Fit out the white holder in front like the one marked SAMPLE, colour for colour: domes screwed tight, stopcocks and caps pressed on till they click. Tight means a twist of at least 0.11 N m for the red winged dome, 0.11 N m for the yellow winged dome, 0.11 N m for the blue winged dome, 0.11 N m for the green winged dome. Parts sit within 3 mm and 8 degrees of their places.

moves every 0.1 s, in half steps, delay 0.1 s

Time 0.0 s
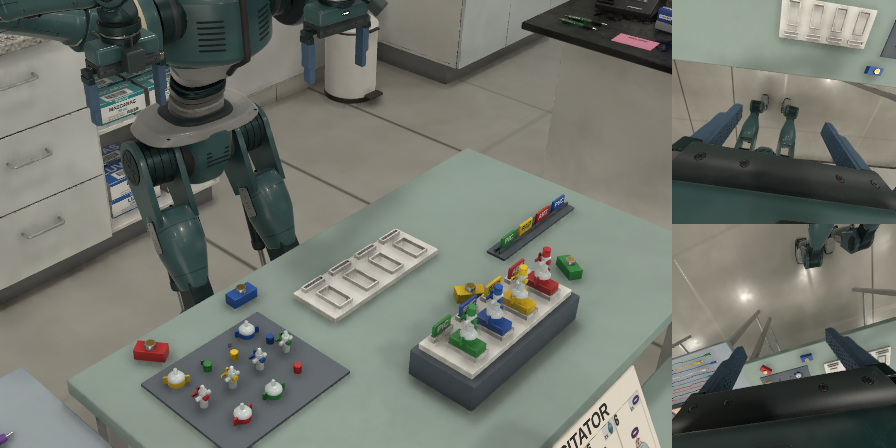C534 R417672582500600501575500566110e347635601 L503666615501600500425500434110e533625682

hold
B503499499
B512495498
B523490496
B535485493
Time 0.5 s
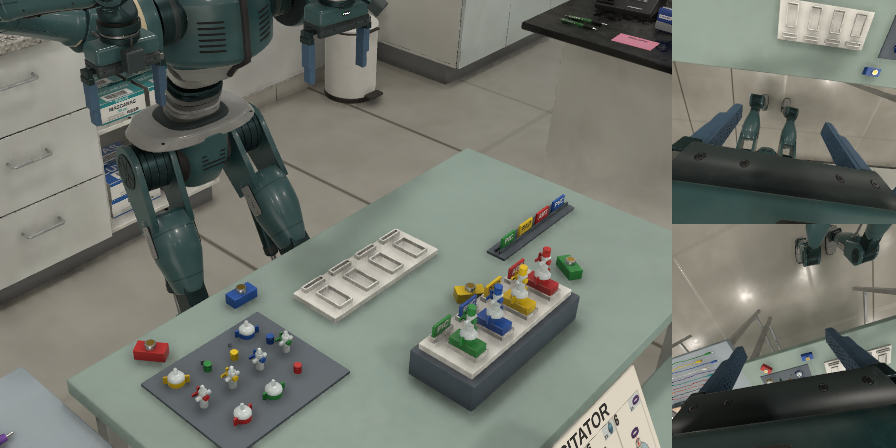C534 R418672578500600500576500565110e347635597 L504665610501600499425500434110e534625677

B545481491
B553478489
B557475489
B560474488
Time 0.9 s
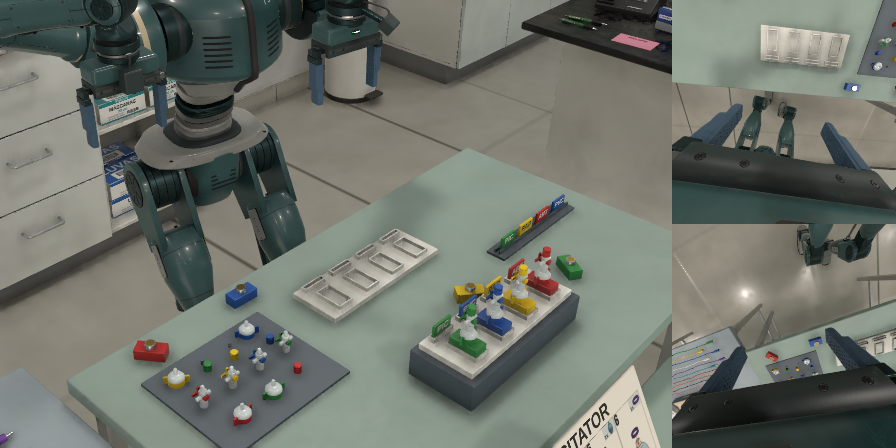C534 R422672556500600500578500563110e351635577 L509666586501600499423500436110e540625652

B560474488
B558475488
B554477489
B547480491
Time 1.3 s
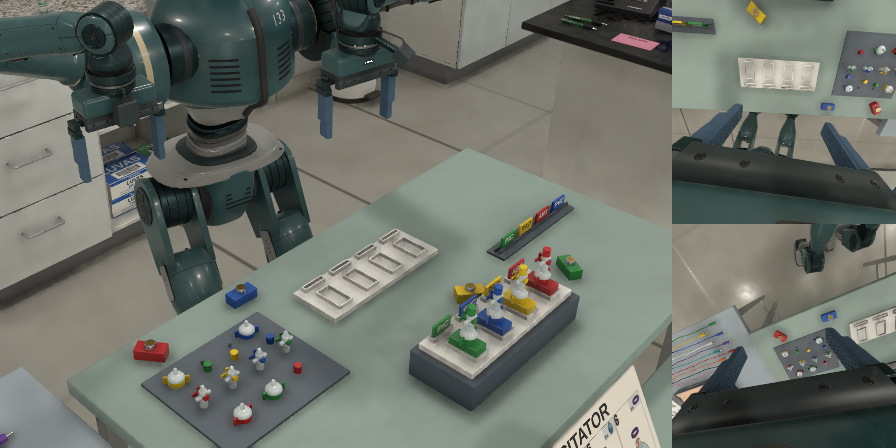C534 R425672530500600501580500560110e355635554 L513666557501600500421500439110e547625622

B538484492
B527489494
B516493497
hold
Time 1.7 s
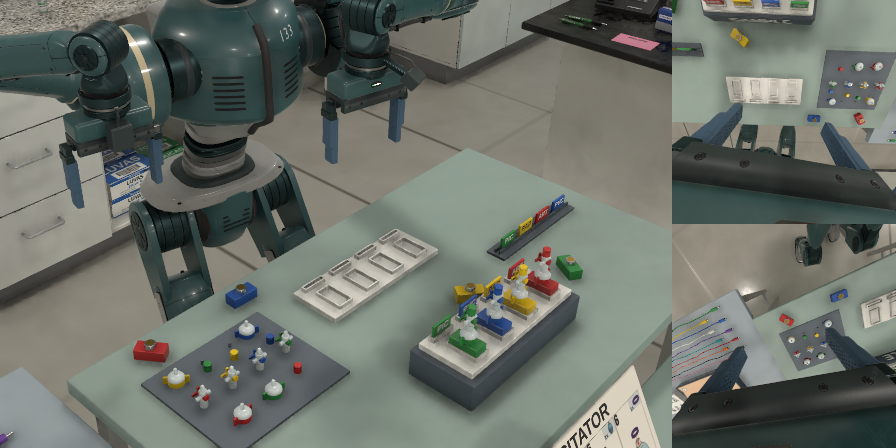C534 R426672517500600501581500559110e357635543 L514666542501600500420500441110e550625607

hold
hold
hold
hold
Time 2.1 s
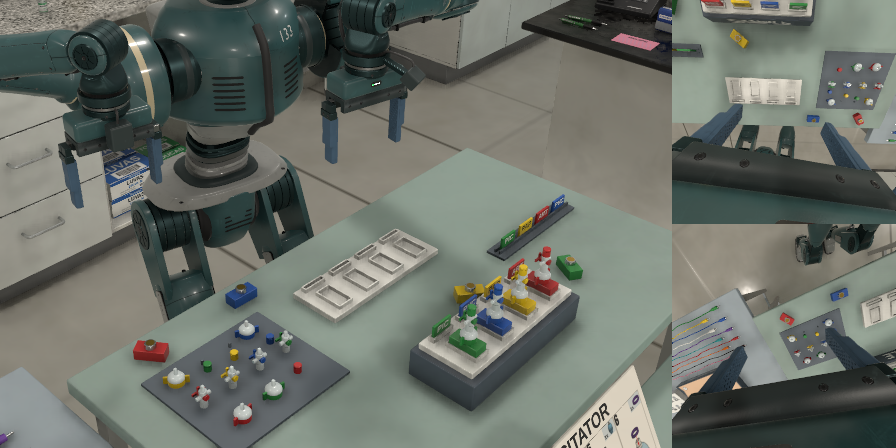C534 R426672518500600501581500559110e357635543 L514666543501600499420500441110e550625608

hold
hold
L508500503500494500460
L518500504500484500460
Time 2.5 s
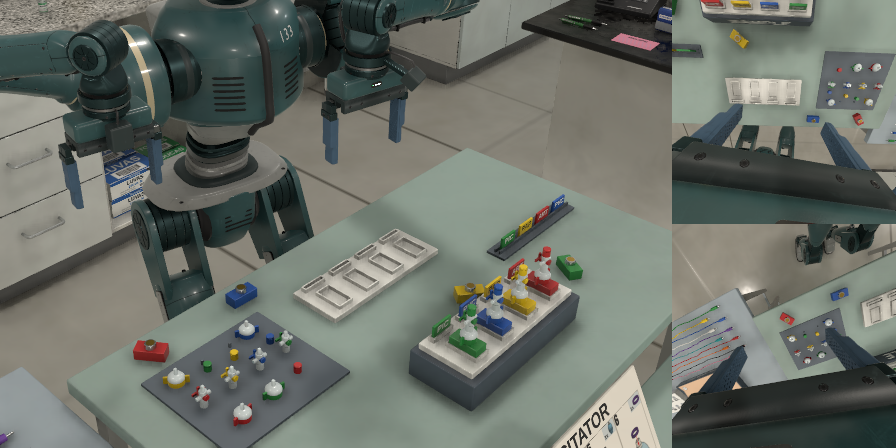C534 R426672517500600501581500559110e357635543 L515666543501600500421500439110e550625608

L545500512500464500460
L570500519500442500500
L589500524500426500500
L597500527502420500500
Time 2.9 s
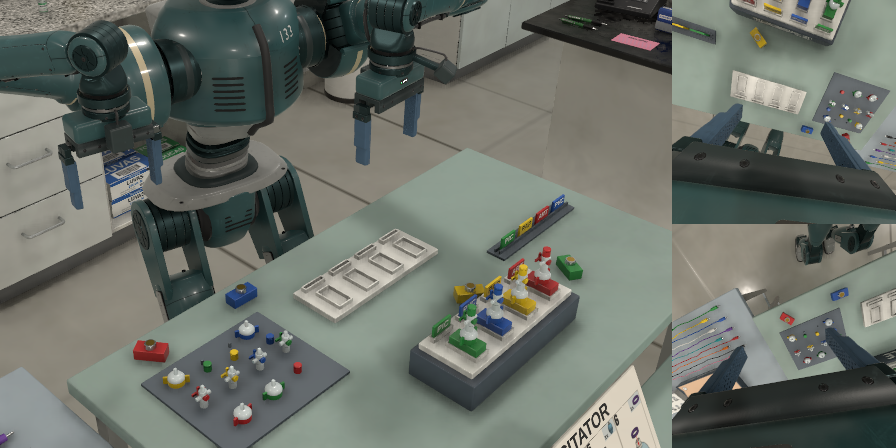C534 R426672517500600501581500559110e357635543 L526666546501600499443500418110e554625612

L599500527502418500460
L599502527500418500460e529496548
L601514527500416500460e528500546
L601530529500416500463e530510543
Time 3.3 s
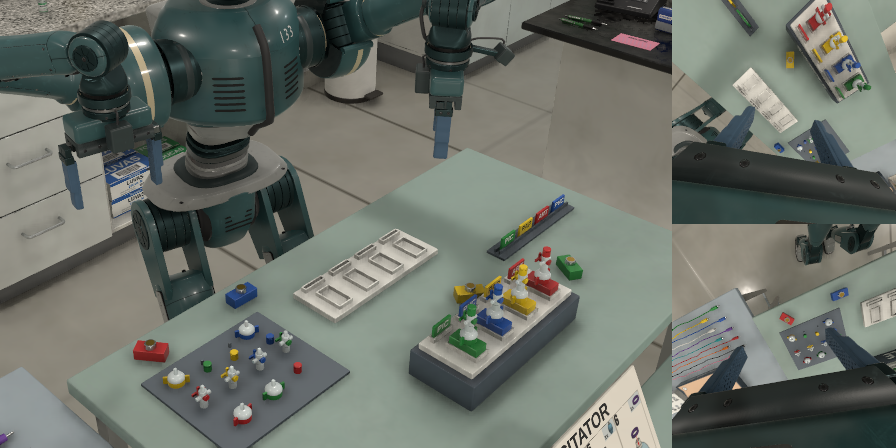C534 R426672517500600501581500559110e357635543 L547666551500600500500500400074e562625622

L601560527502416500500
L599586527502418500500
L599598527500418498500
L599600527500418498500
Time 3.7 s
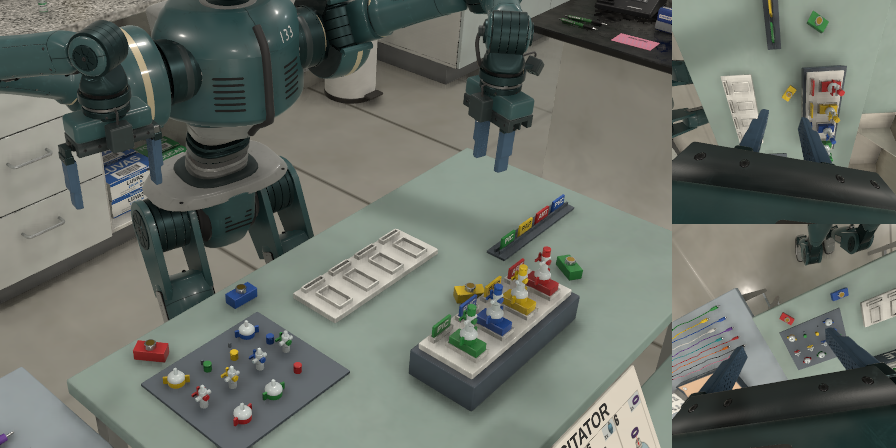C534 R426672517500600501581500559110e357635543 L571683558500600501564501423042e571633632

L599598527500418500500
L599598527500416500500e520538516
L599600527500416498500
L599598527500418498500
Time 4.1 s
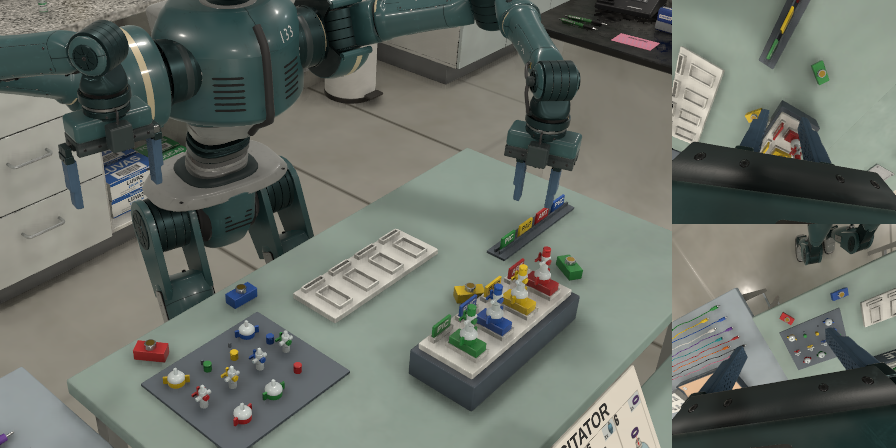C534 R426672517500600501581500559110e357635543 L592704563499600500597501474042e575642636

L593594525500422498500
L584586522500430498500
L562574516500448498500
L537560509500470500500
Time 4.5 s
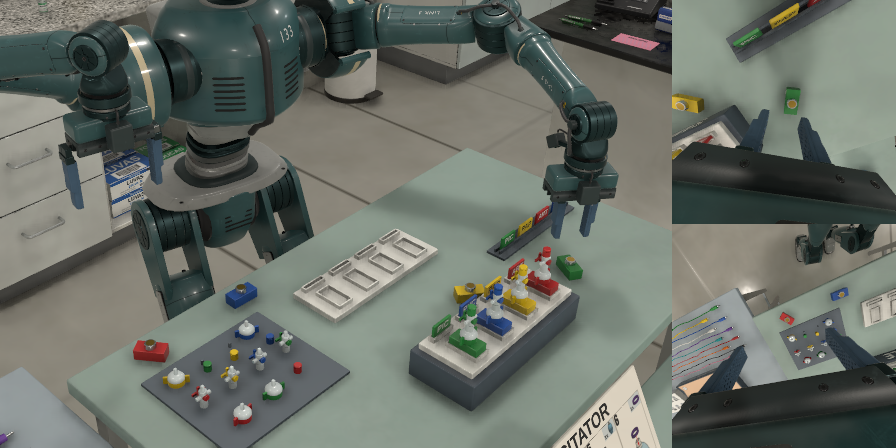C534 R426672517500600501581500559110e357635543 L608721568500600500598500521042e577650634

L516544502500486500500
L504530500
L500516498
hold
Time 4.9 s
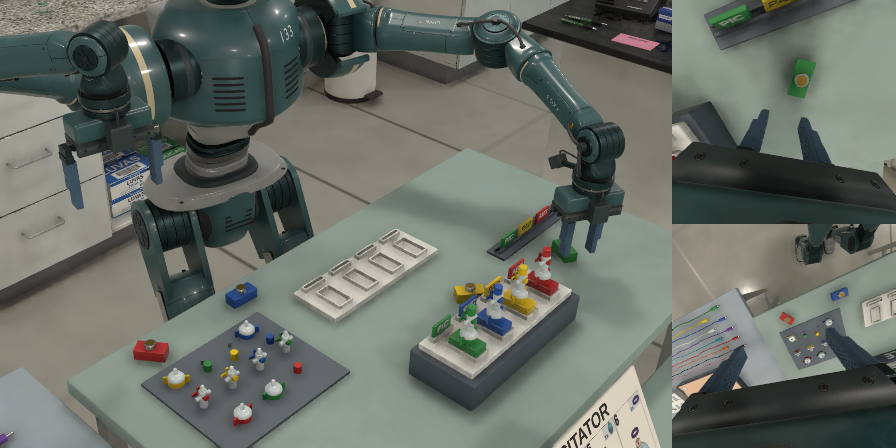C534 R426672517500600501581500559110e357635543 L612730568499600500595500530042e577656632

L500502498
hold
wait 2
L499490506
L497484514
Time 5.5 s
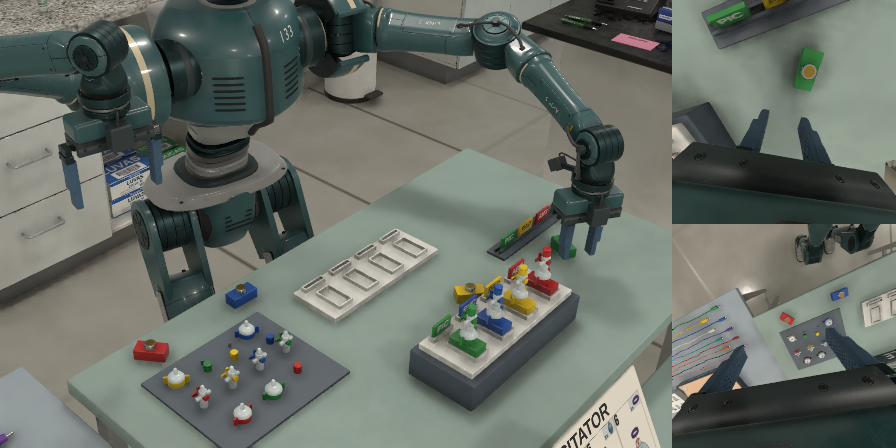C534 R426672517500600501581500559110e357635543 L612730568500600500595500530042e577656632

L497484534
L497488553
L498494564498500500500
L496502563
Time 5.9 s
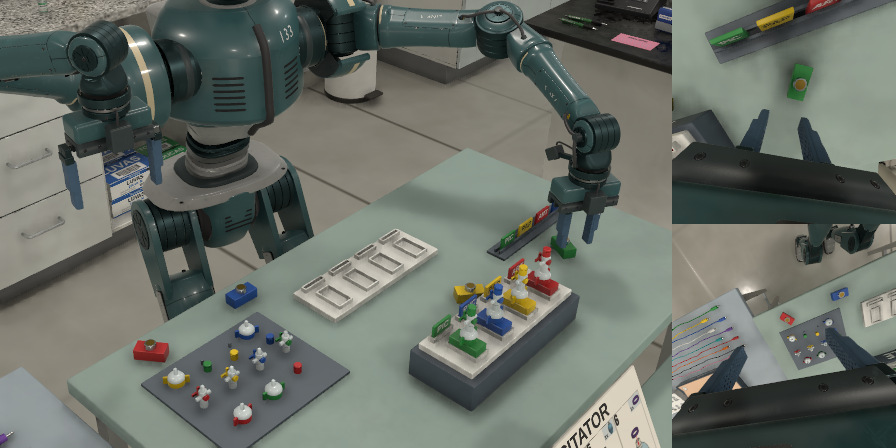C534 R426672517500600501581500559110e357635543 L611727576500600500595500530042e580653644

L496508547500502500500
L496512526e502494522
L497512512
L500510504
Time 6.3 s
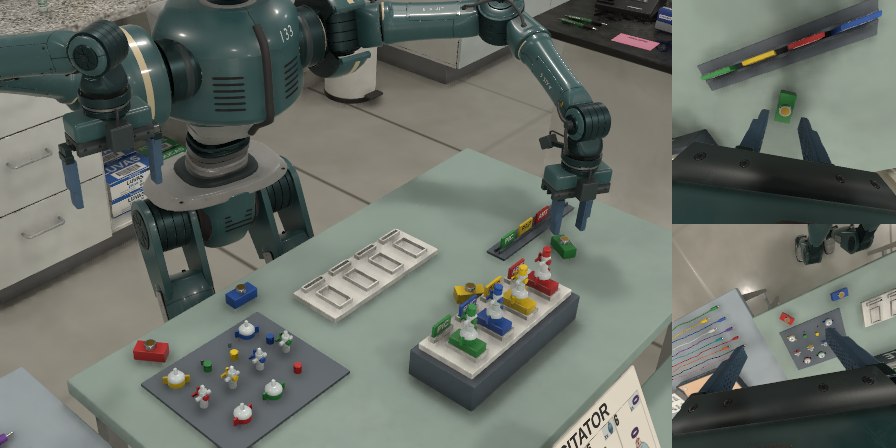C534 R426672517500600501581500559110e357635543 L610729585500600500596500529042e581652651

hold
L500502500
hold
L500500500
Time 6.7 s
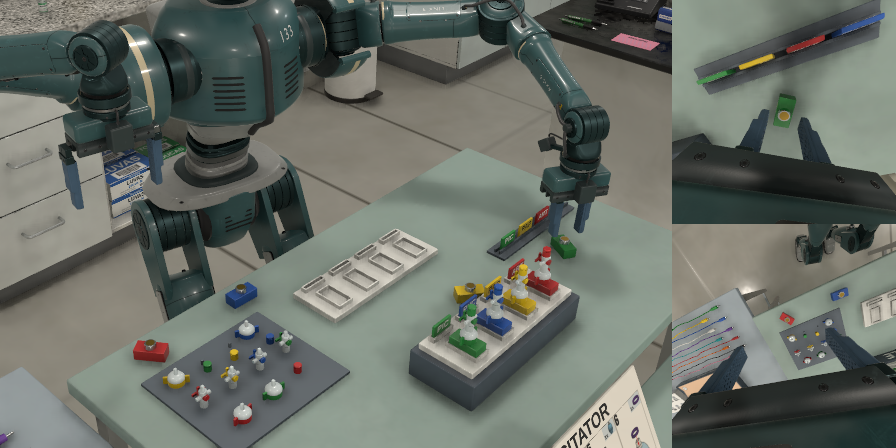C534 R426672517500600501581500559110e357635543 L610730585500600500596500529042e581652651

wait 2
L500508500
L502518498
L502530498
L500536500500498500486
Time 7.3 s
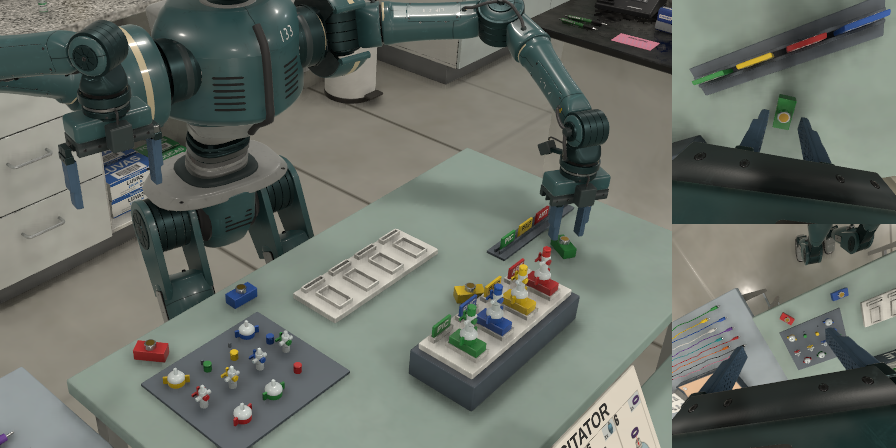C534 R426672517500600501581500559110e357635543 L611733585500600500596500529042e581654649

L500528500
L500516500
hold
hold
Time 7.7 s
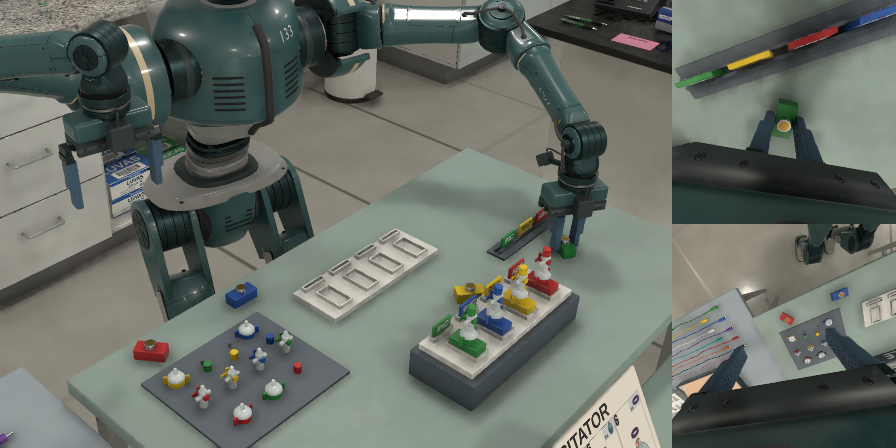C534 R426672517500600501581500559110e357635543 L611737585500600500595500530028e581656649

L500500500500500500496
hold
hold
hold
L496484498500500500490
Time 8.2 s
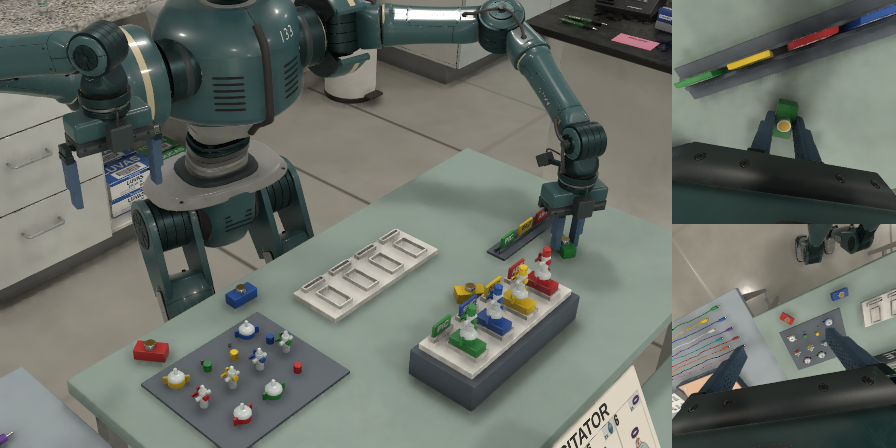C534 R426672517500600501581500559110e357635543 L611737585500600500595500530025e581656649

L485466495500498500490
L458448484500494500490
L427446471500490500500
L402462459500486500500
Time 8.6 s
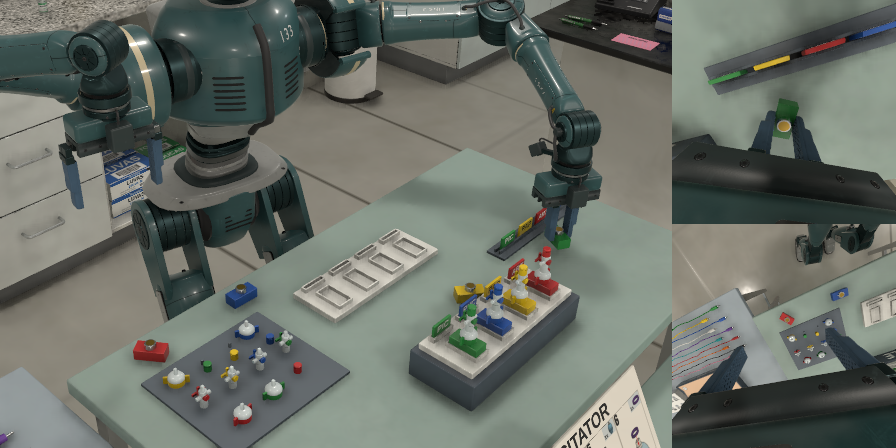C534 R426672517500600501581500559110e357635543 L605730583500600499595500533025e581652650

L385486453502484500500e491474471
L379498451502482502500e488474457
L379500451500482502500
L377500451500482502500
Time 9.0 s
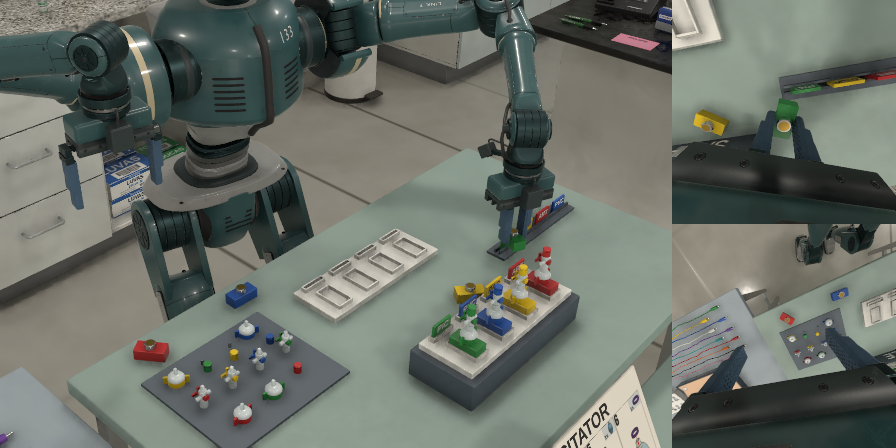C534 R426672517500600501581500559110e357635543 L577726572501600500589500545025e578645642

L379500451500482500500
L379500449500482500500
L379500451500482500500
L377500451500482502500e458486418
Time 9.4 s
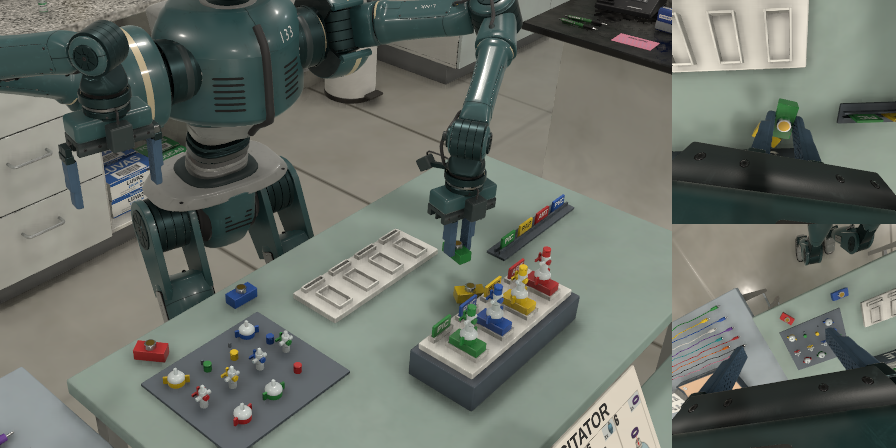C534 R426672517500600501581500559110e357635543 L551726561501600500583499556025e572643627

L377500451500482502500
L379498449500482500500
L381500451500484500500
L383500453498484500500
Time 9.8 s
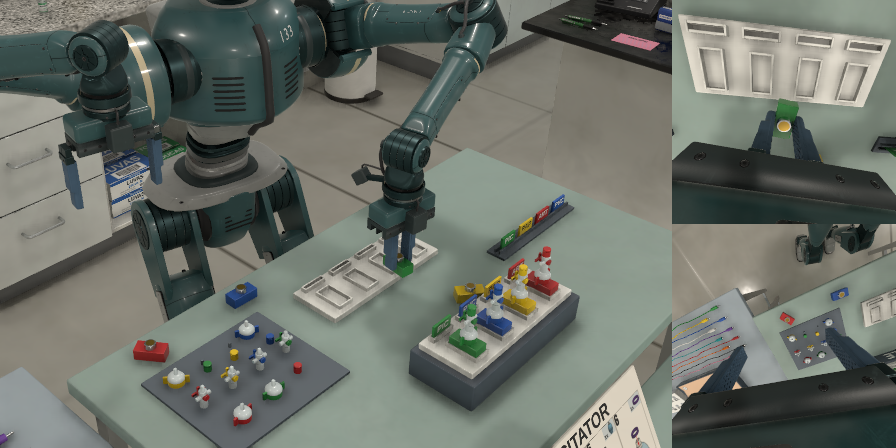C534 R426672517500600501581500559110e357635543 L525727551501600501575499567025e560641609

L389500456498484502500
L412500464500486502500
L439502476500490500500
L469508487
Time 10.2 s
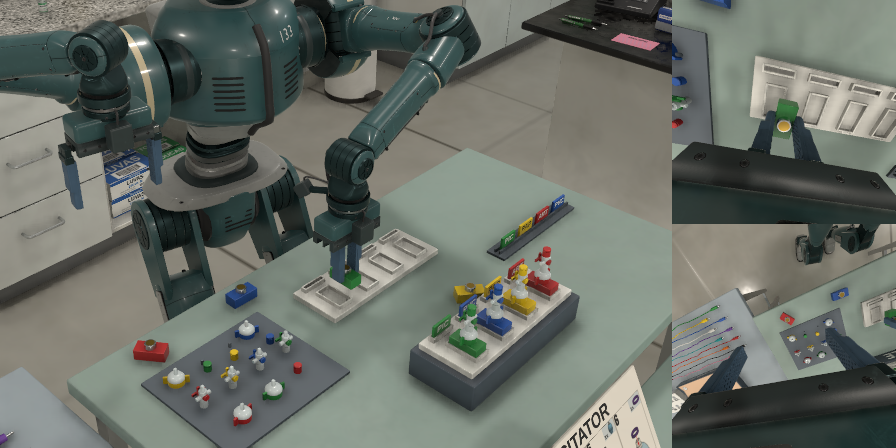C534 R426672517500600501581500559110e357635543 L506727543501600500568499574025e548643598

L489512495
L500512498
L500510500
hold
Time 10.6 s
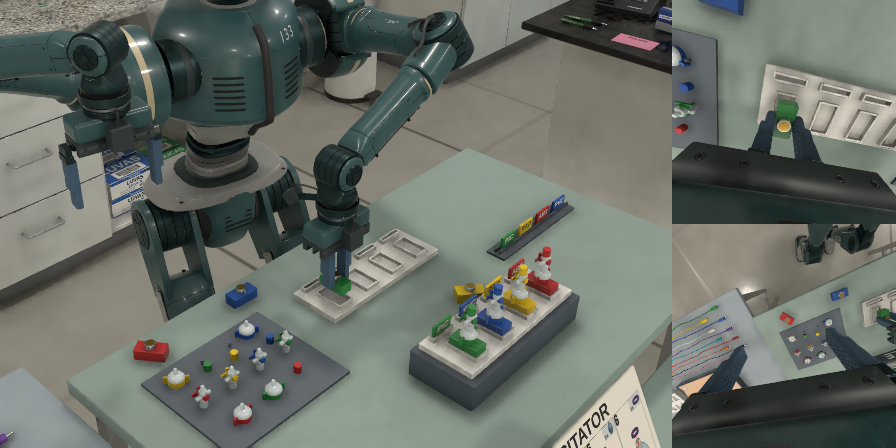C534 R426672517500600501581500559110e357635543 L505729543500600500567500574025e547644596

hold
hold
L500508498
L498516498498500500500
L498518498
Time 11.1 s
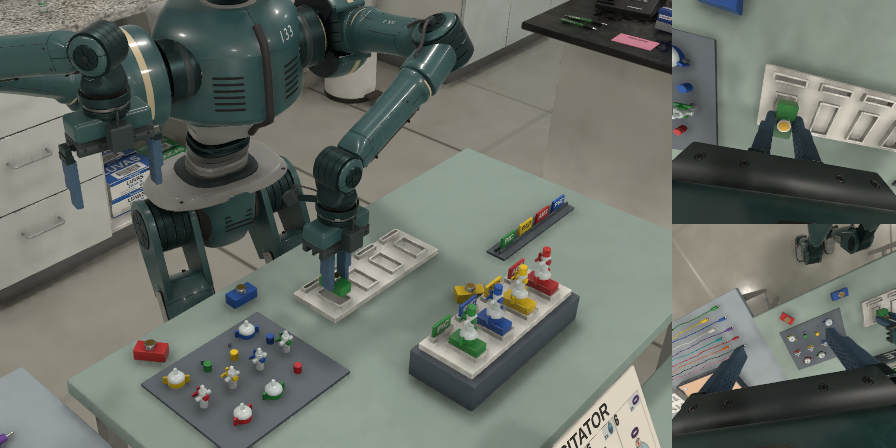C534 R426672517500600501581500559110e357635543 L505730543501600500567500574025e547645596

L500514500
L500510500
L500508500
hold
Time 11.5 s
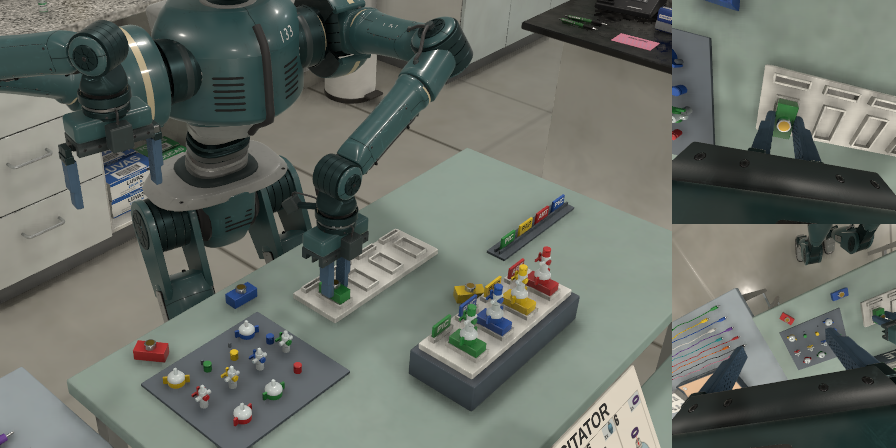C534 R426672517500600501581500559110e357635543 L504733542500600499567501574025e547646596

L500502500
hold
hold
L500504500
L500508500500500500515
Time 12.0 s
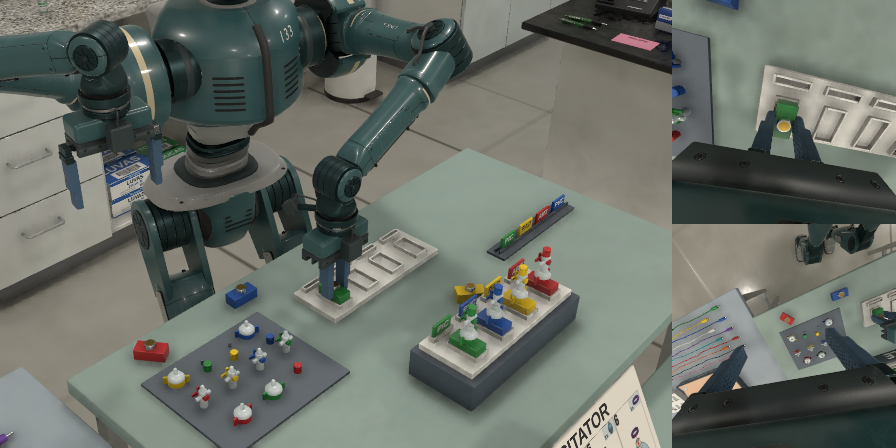C534 R426672517500600501581500559110e357635543 L504734542500600499567500574025e547647595

L500508500500500500511
hold
hold
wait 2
L500484500
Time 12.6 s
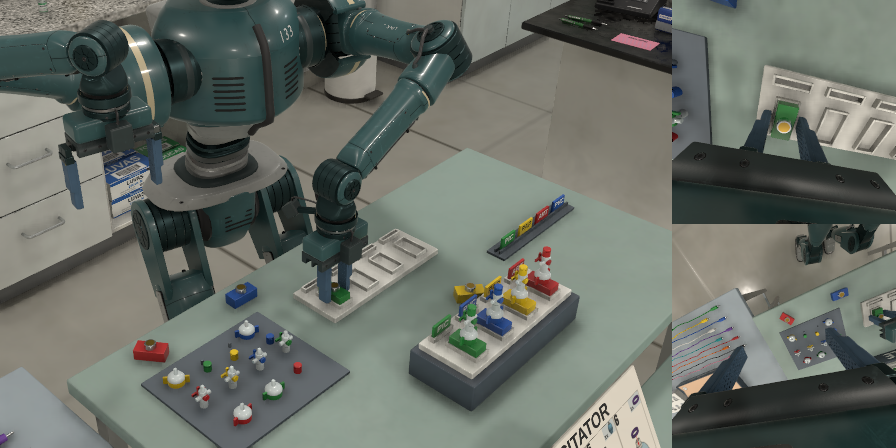C534 R426672517500600501581500559110e357635543 L504735542500600499567500574036e547647595

L502470500500500500506
L512462501500494500500
L528466503500486500500
L563478506500472500500e529478529
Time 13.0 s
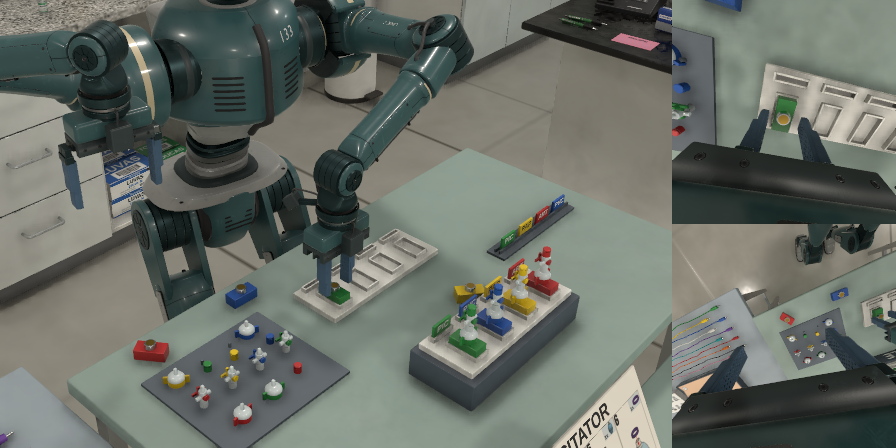C534 R426672517500600501581500559110e357635543 L505730543501600499566500575042e548645597

L597492509500458500500
L620500511500448500500
L628502512502444500500
L630500512502442500500
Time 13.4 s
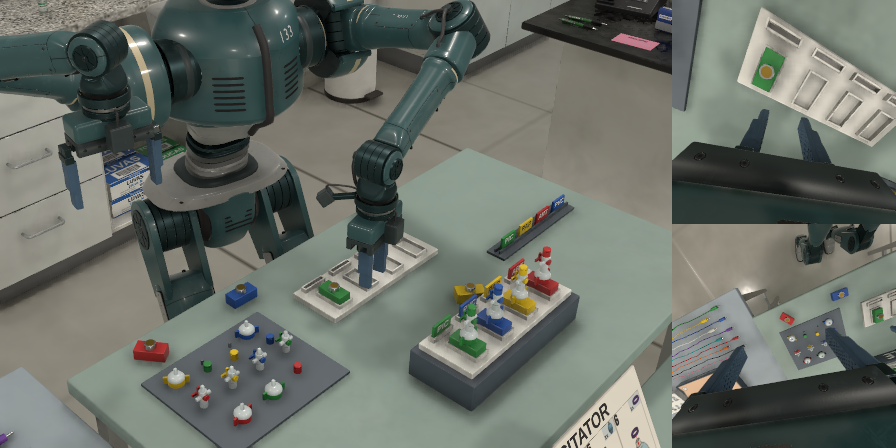C534 R426672517500600501581500559110e357635543 L527727545501600499538501592042e559642607

L626500512500442500500
L620502513500444500500
L609504510500450500500
L579510507500466500500
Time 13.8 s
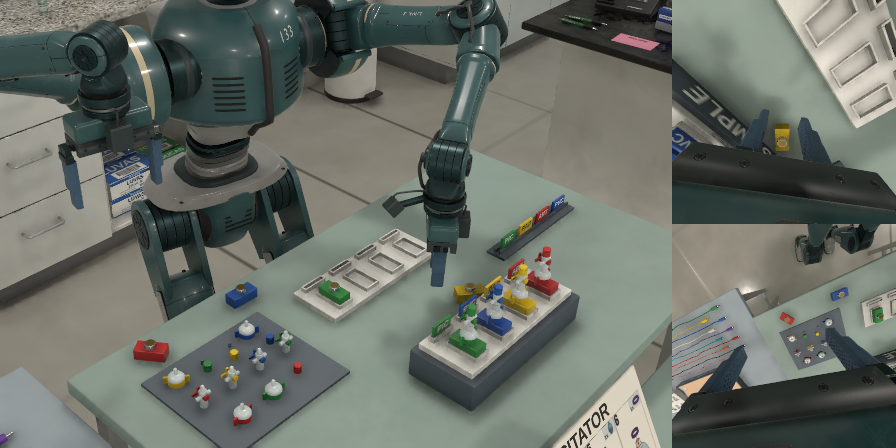C534 R426672517500600501581500559110e357635543 L553727547500600499497501600042e566644616

L547514504500480500500
L522512502500490498500
L508508501
L500506500
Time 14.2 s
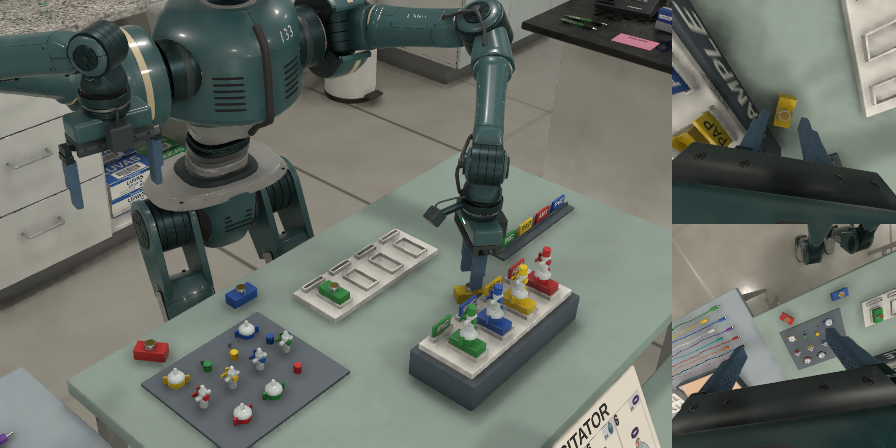C534 R426672517500600501581500559110e357635543 L563730548500600499483501599042e568646617

hold
hold
hold
L500508500502500502500
L498516502
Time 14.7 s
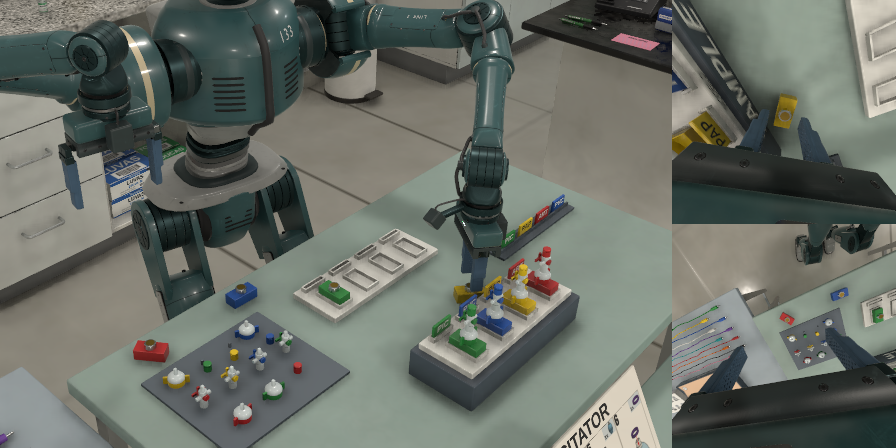C534 R426672517500600501581500559110e357635543 L563730548501600499483501599042e568646617

L498528502
L500534500500502500486
L500528500
L500516500500500500500
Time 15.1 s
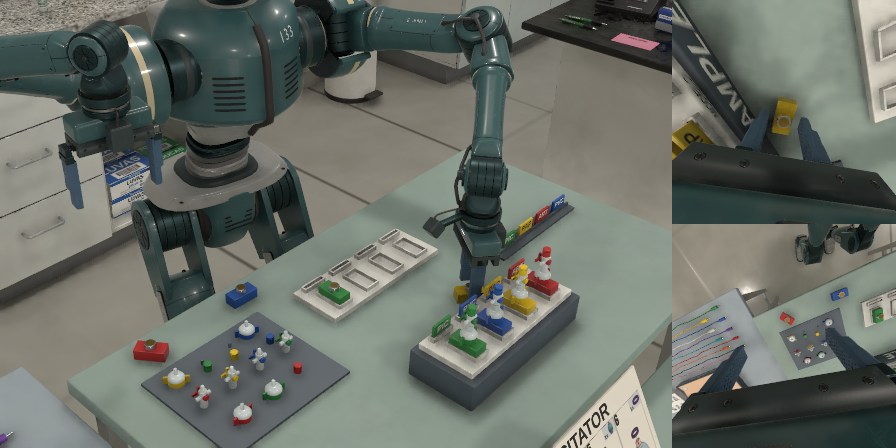C534 R426672517500600501581500559110e357635543 L562736548500600500484500599033e567650615

hold
hold
L500500500500500500496
hold
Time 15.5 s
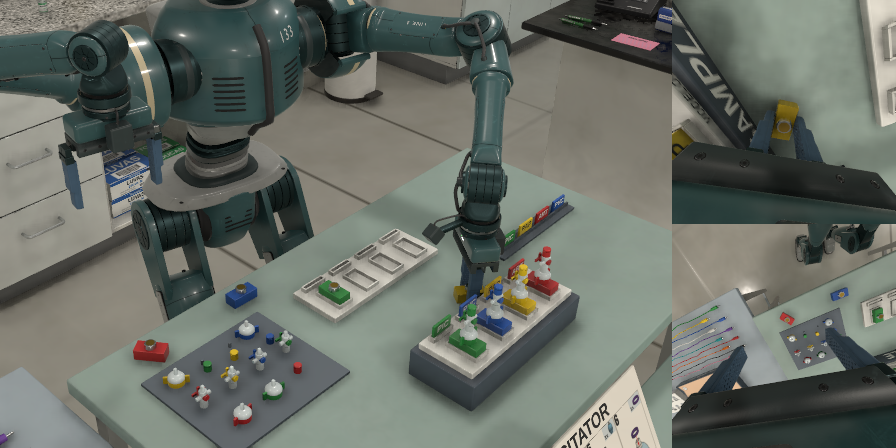C534 R426672517500600501581500559110e357635543 L562737548500600500484500599026e567650615

hold
hold
L496484502500504500490
L489466507500510500490
L464450520500526500490
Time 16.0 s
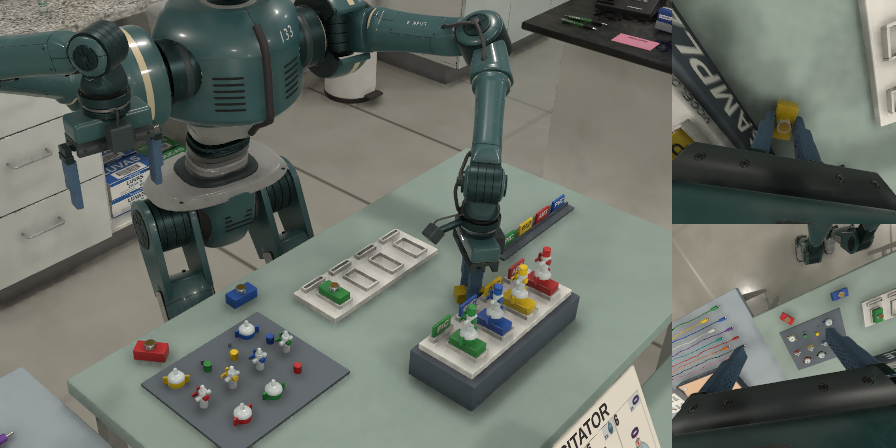C534 R426672517500600501581500559110e357635543 L562735548500600500486500599025e568648616

L437448534500544500500
L414464546500562500500
L403486555500572502500
L399498558500574502500
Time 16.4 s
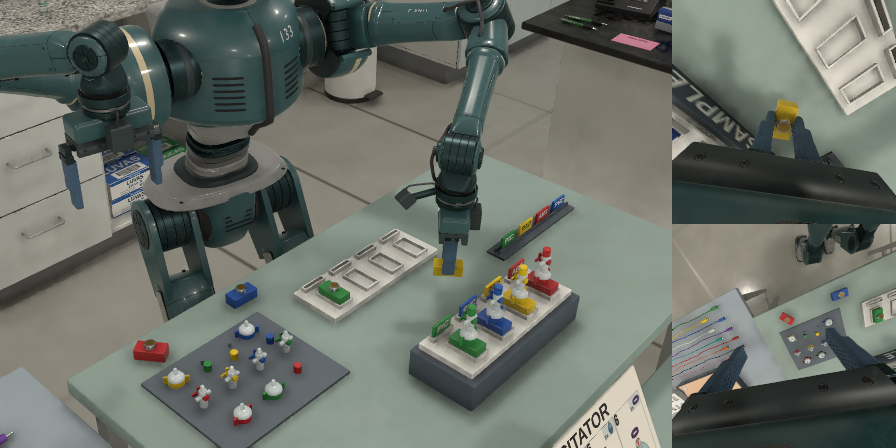C534 R426672517500600501581500559110e357635543 L548727556501600500522500598025e569641621

L405500553500570502500
L424500541500556502500
L447504529500540502500
L471508515500520500500
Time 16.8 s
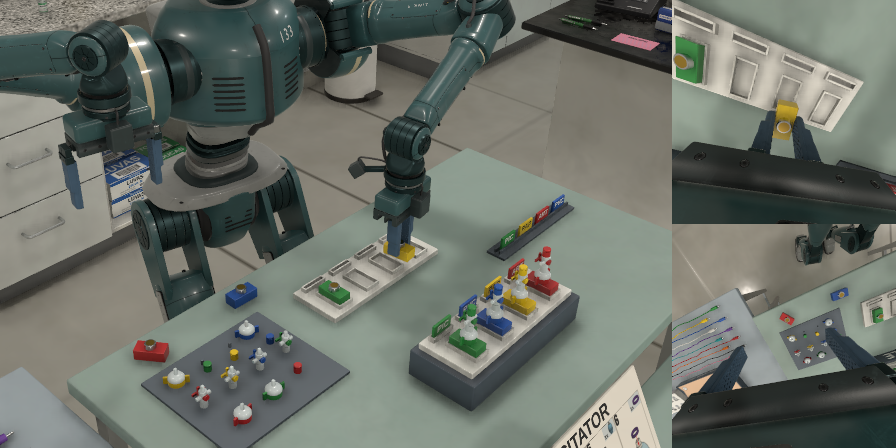C534 R426672517500600501581500559110e357635543 L530727566500600500563500578025e568639621

L489512507500508500500
L498512502
L500510500
L500506498
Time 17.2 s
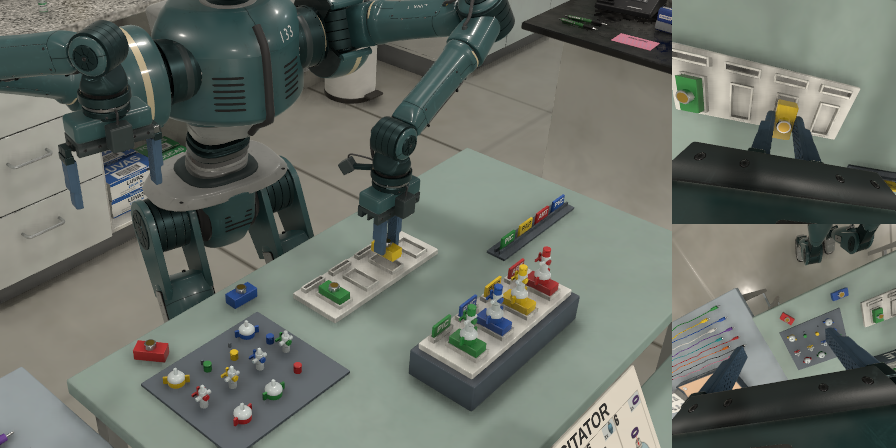C534 R426672517500600501581500559110e357635543 L527729568500600500568500573025e568640621

hold
hold
L502500500
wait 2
L500506500
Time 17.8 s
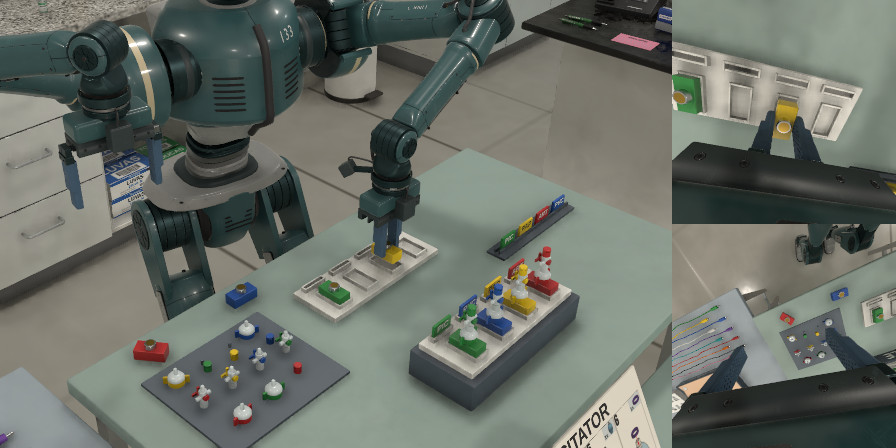C534 R426672517500600501581500559110e357635543 L527730568500600500568500574025e568641620

L500512502500498498500
L500514502
L500512500
L502510500
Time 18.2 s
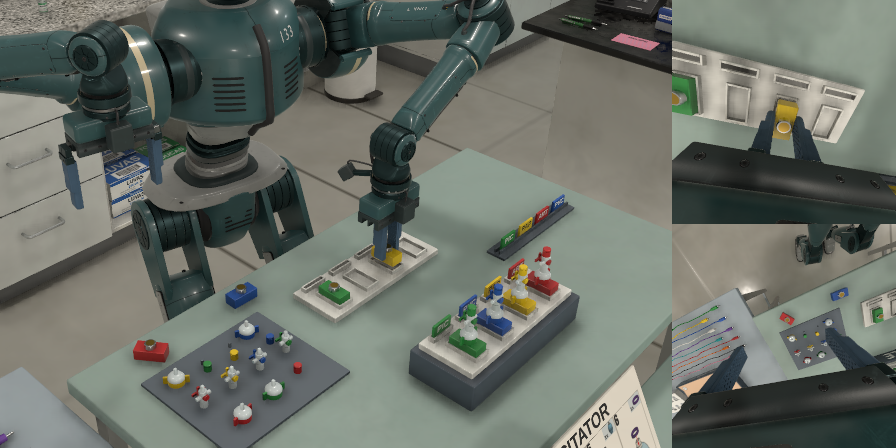C534 R426672517500600501581500559110e357635543 L527732568501600500567500574025e568642619

L500510500
hold
hold
hold
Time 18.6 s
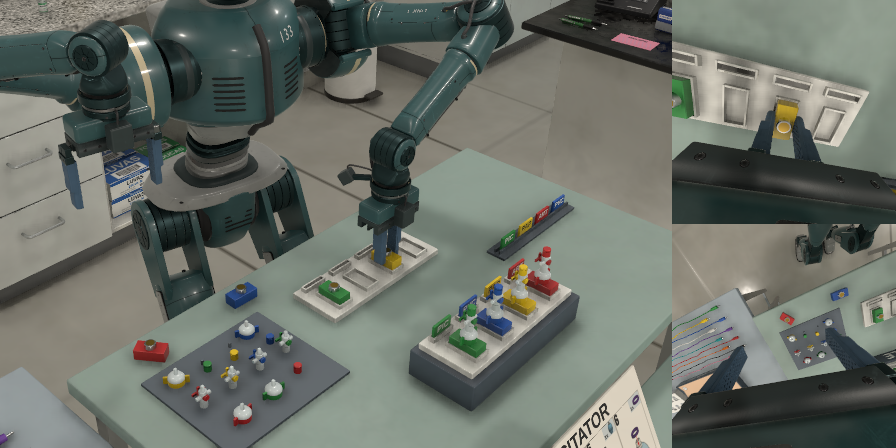C534 R426672517500600501581500559110e357635543 L527734568501600500567500574025e568642619

L500504500
L500508500500500500515
L500506500500500500511
L500502500
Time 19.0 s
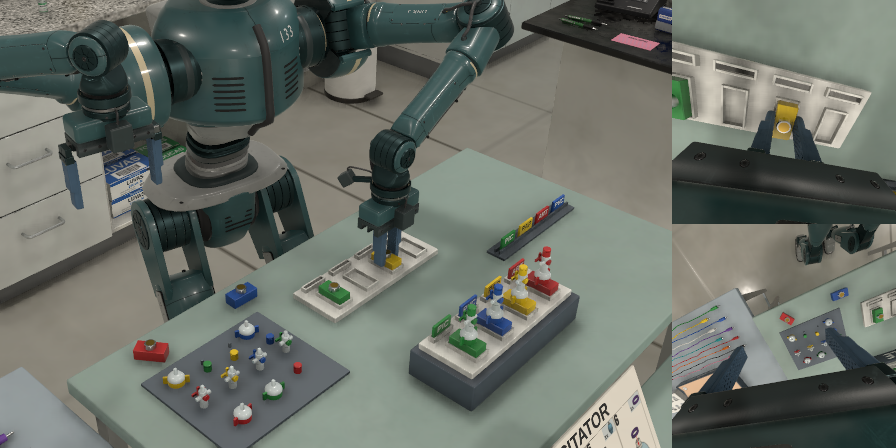C534 R426672517500600501581500559110e357635543 L527735568501600500567500574035e568643619

hold
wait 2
L500484500
L502468500500502500484
L512456503500510500500
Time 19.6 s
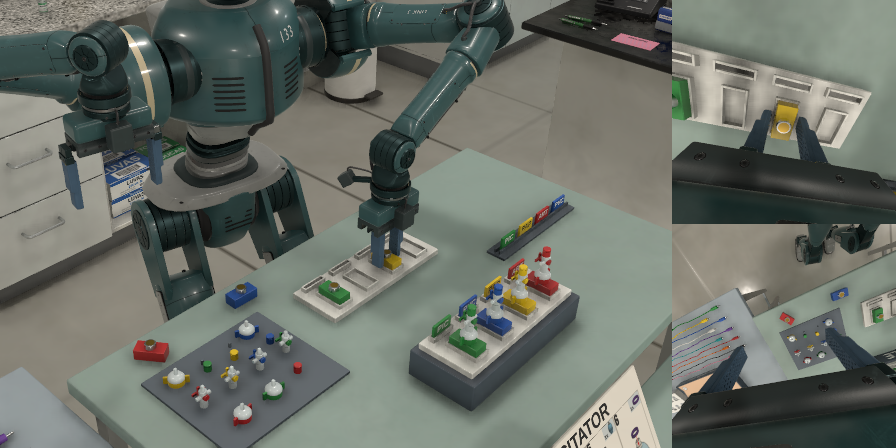C534 R426672517500600501581500559110e357635543 L527733568501600500567500574035e568641620

L529458509500522500500
L556472517500542500500e523488552
L579490527500562500500e530504563
L593498531500574500500e533514573
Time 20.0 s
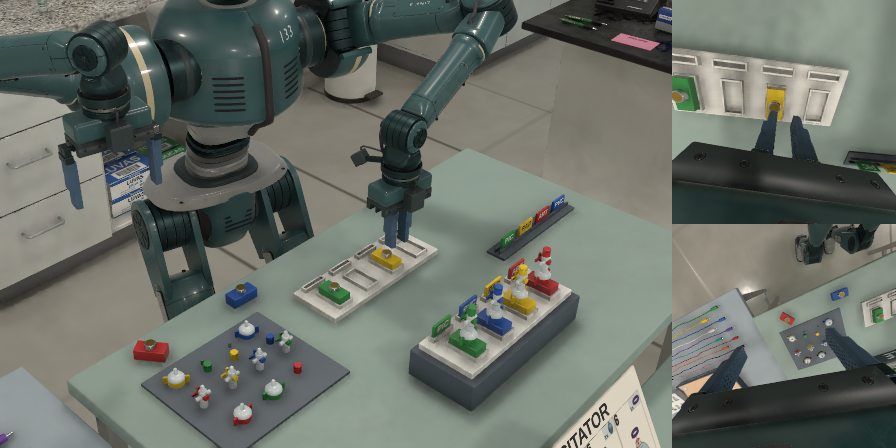C534 R426672517500600501581500559110e357635543 L536726570501600500582500557020e573640630

L600502533500578500500e529516574
L601502531500580500500
L601500531500582500500
L602500533500582498500
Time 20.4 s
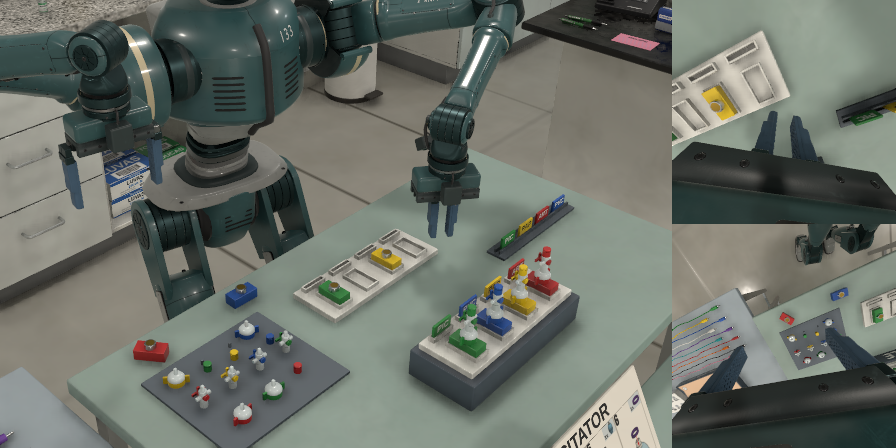C534 R426672517500600501581500559110e357635543 L557726577500600500600500504020e578644645

L600500533500580498500
L595502531500576500500
L585504528500570500500e504510538
L562510520500552500500
